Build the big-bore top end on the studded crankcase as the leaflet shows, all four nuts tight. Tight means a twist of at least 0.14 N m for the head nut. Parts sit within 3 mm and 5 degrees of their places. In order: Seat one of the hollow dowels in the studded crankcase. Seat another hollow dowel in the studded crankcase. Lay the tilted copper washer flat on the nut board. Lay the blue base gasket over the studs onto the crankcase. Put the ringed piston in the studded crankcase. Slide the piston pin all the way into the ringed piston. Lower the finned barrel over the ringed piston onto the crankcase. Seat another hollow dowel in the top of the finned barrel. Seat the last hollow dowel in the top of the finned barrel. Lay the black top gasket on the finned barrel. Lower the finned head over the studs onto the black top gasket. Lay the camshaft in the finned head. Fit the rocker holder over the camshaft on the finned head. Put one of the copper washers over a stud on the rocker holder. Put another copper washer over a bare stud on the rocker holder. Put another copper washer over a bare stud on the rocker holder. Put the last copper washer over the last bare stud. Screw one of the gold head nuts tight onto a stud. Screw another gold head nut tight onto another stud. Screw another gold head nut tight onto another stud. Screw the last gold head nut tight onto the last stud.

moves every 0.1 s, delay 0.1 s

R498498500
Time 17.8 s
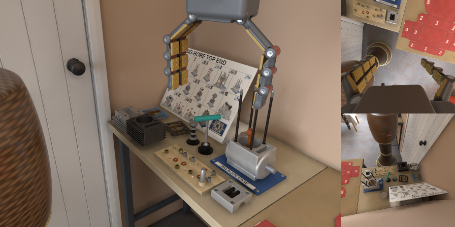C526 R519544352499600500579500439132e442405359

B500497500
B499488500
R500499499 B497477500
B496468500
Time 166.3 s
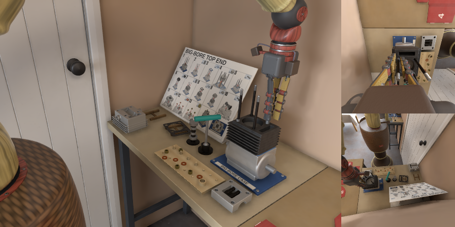C526 R575591432500600500421500439012e494471386

hold
hold
R499502500
R499507500
R498510500
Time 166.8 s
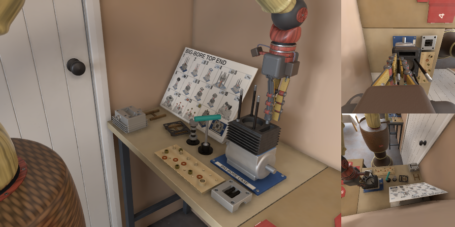C526 R575592432499600500421500439008e494472386

R498510500
R498512500
hold
hold
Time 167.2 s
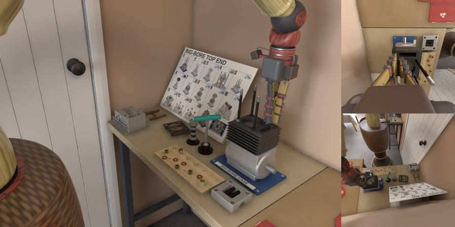C526 R575593432500600500421500439008e495473387

R498502500
R498498500500500500509
R498496500
R498496499500500499500
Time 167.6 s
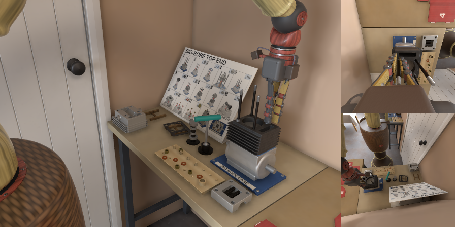C526 R575593432499600500421499439009e495473387

hold
R497497499
hold
hold
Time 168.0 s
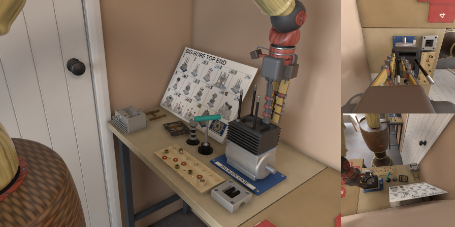C526 R575593432500600500421500439018e494472386

R499498500
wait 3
R498485500
R498471500
R499453500
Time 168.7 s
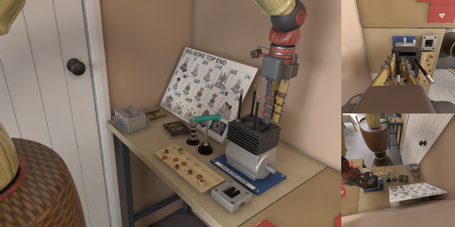C526 R575589432500600500421500439018e492469386

R497444500500500500540
R492438506500501500540
R484443514500502500540
R469464529499502500540
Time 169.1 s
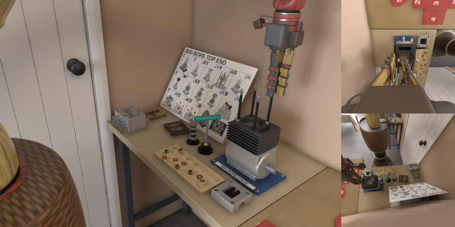C526 R573566434500600500420500439018e485458384

R456485542499502501540
R450498548500503501540
R450499548500503500540
R450498547500503500540
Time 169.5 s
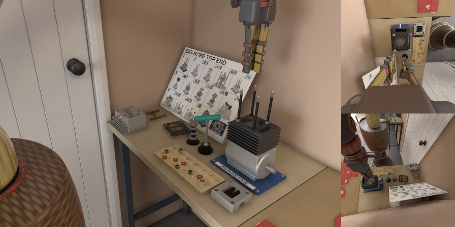C526 R558560449500600500418500442025e477455389

R450498547501503501540
R451498547501503501540
R451499547501503501540
R451501547501503501540
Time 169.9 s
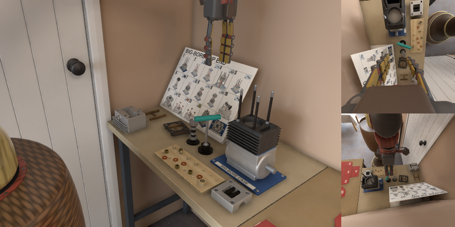C526 R536559470500600499416500446059e468454398

R451504546500503500533
R455515542500504500500
R461530537501503501500
R473546526501503501500
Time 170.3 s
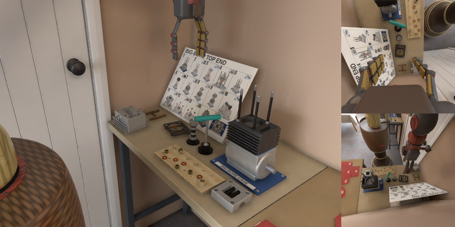C526 R515563491501600499413500450095e459457409

R485559514501503501500
R495566504501503500500
R500567499502503500500
R501567497502503500500
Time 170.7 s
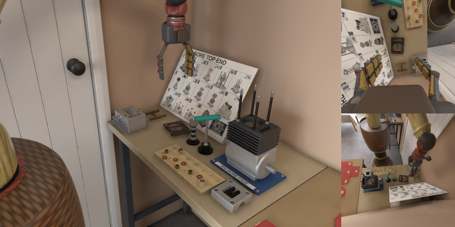C526 R507591499500600499411500455101e461472420

R501566497501503500500
R501564498501503500500
R501559498501503500500
R502547497
